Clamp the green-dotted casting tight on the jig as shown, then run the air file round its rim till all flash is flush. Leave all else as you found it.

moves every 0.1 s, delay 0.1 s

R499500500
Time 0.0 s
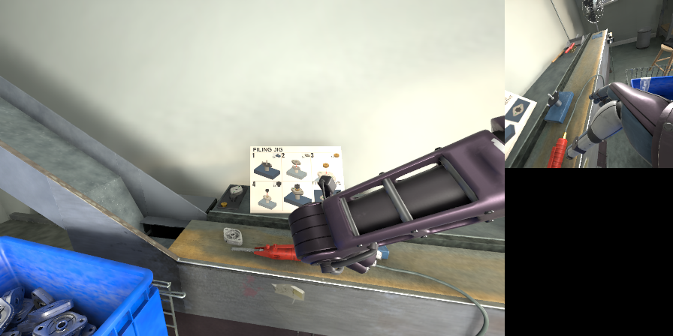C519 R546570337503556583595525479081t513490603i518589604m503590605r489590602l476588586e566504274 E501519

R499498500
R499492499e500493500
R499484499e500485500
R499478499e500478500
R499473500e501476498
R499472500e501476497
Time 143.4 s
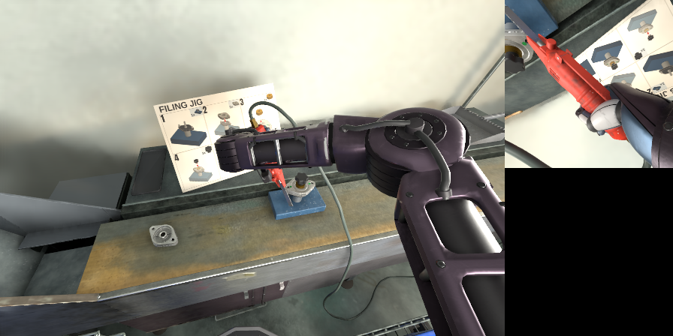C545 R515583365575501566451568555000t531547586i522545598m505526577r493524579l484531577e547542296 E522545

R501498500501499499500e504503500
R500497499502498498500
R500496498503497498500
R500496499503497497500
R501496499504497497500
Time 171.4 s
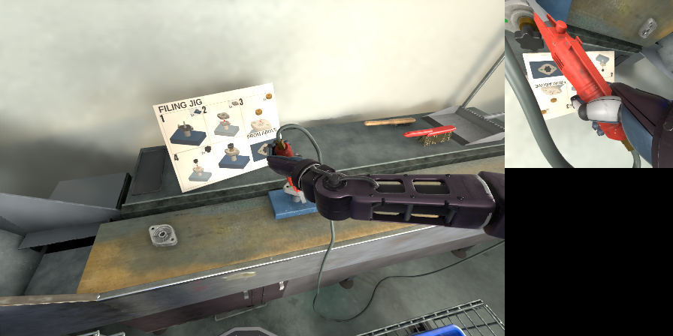C545 R520579349502481598422561514000t546551579i522544597m506525575r494523578l484530577e592549278 E522545

R499497502503497500500
R499497501
hold
R498497501503498501500
hold
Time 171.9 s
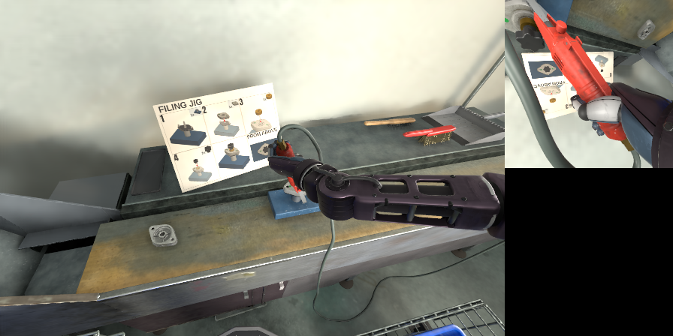C545 R520579349501481598422561513000t546551579i522544597m506525575r494523578l484530577e593550277 E522545

R498497501503498500500
R498496501503498500500
hold
R498497501503498500500
R498497501503497500500
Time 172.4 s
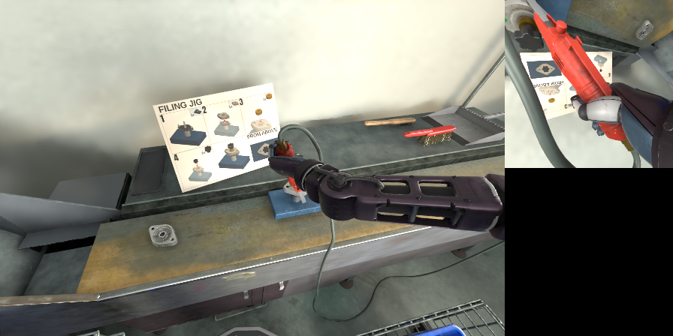C545 R520578349500481598421561512000t546551579i522544597m506525575r494523578l484530577e594550277 E522545

hold
hold
R499497502503498500500
hold
R499497501503498501500
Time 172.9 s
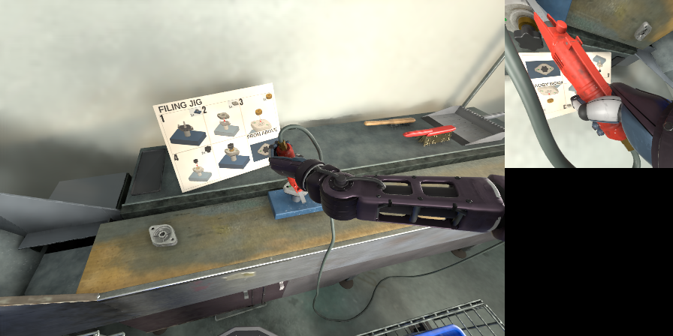C545 R520578348498481598421561510000t546551579i522544597m506525575r494523578l484530577e594550276 E522545

hold
R498497501503498500500
hold
hold
hold
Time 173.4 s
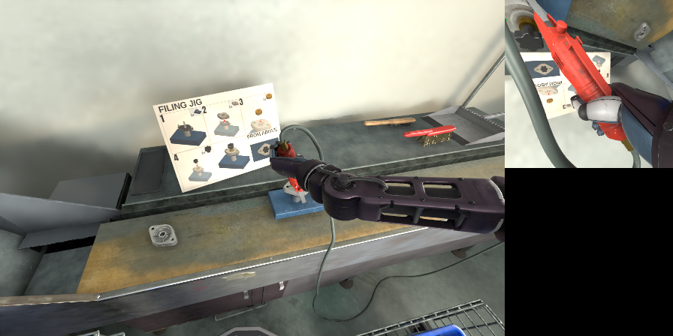C545 R520578348497481598421560510000t546551579i522544597m506525575r494523578l484530577e595550276 E522545

hold
hold
hold
hold
hold
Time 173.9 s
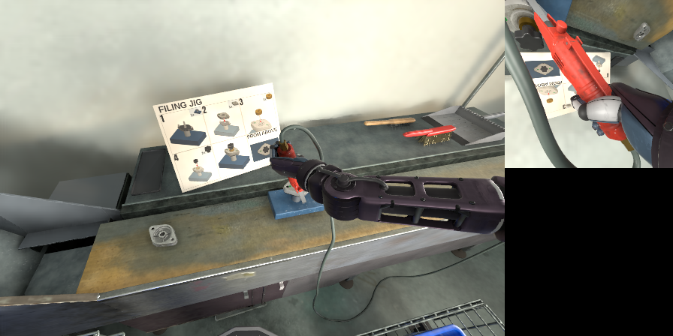C545 R520578348497481598421560510000t546551579i522544597m506525575r494523578l484530577e595550276 E522545

hold
hold
hold
R497497502503498500500
hold
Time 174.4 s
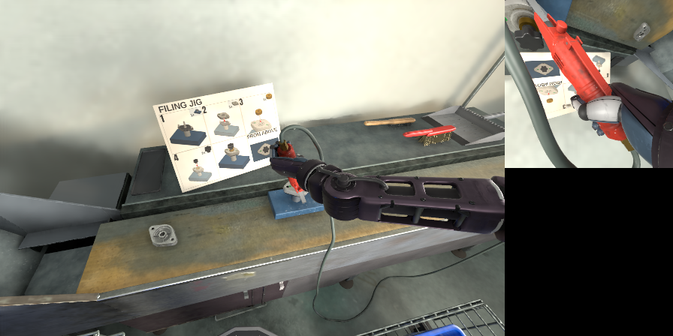C545 R520578348497481598421560510000t546551579i522544597m506525575r494523578l484530577e595550276 E522545

R498497502502497500500
hold
hold
R498497501503498499500
R498497501503497500500
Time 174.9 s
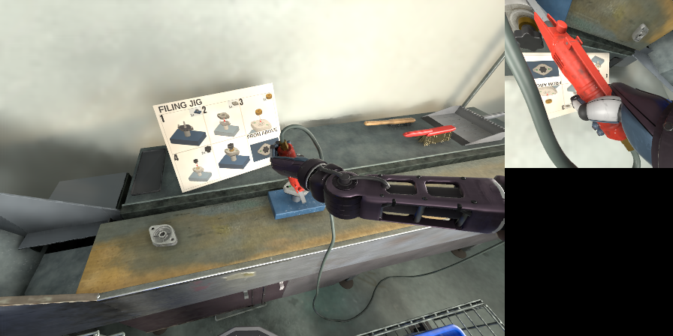C545 R520578348496481598421560508000t546551579i522544597m506525575r494523578l484530577e595550275 E522545

R498496501503497500500
hold
R498496501503498500500
hold
R498497501503497500500
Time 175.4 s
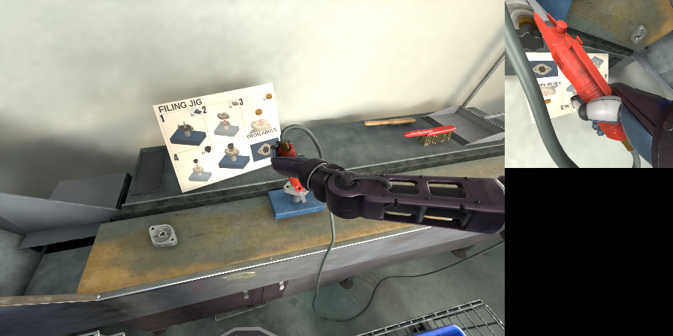C545 R520578348494481598421560507000t546551579i522544597m506525575r494523578l484530577e596550275 E522545

hold
hold
R499497501503498500500
hold
R499497501503497500500
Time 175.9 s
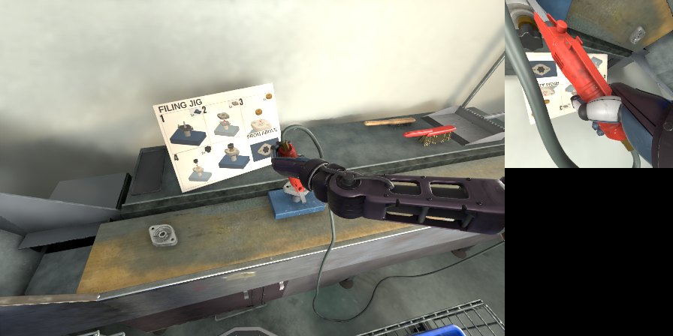C545 R520578348492481598420560505000t546551579i522544597m506525575r494523578l484530577e596550274 E522545

hold
hold
R498496501503498500500
hold
R498497501503497501500
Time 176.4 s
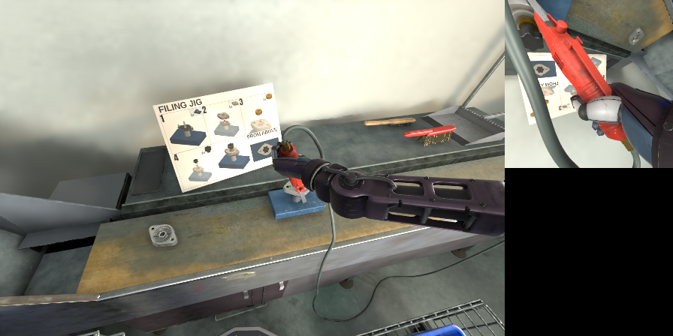C545 R520578347491481598420560504000t546551579i522544597m506525575r494523578l484530577e597550274 E522545

hold
hold
R498496501503498500500
hold
R498496501503497500500
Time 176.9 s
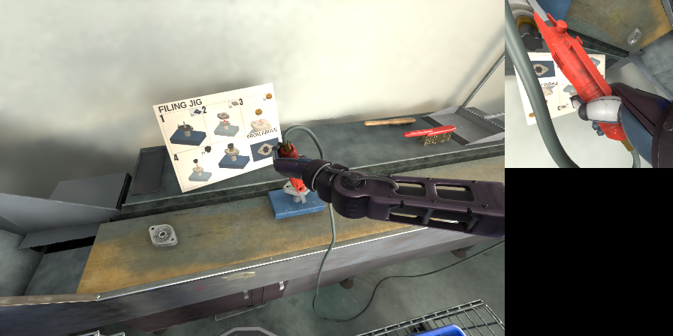C545 R520578347489481598420560503000t546551579i522544597m506525575r494523578l484530577e597550273 E522545

hold
hold
R498497502503498500500
hold
R499497501503497501500
